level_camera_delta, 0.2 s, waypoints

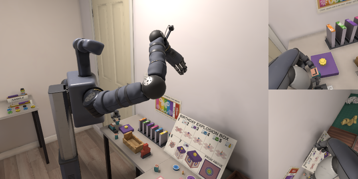R 231 253 1050, 17 68 72, 77 36 -53, 96, tips 15 -12 123, 21 106 124, 4 106 125, -13 107 122, -28 104 102. L -164 821 1414, 28 91 -31, -75 0 -66, 8, tips 15 -31 124, 16 -62 125, 7 -45 63, -10 -43 56, -22 -42 51. Camera 919, -1 35 94, 100 2 0

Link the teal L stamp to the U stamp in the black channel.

R500500500 L479514489500505501492t502484494i502517494m500501500r500500500l501501500
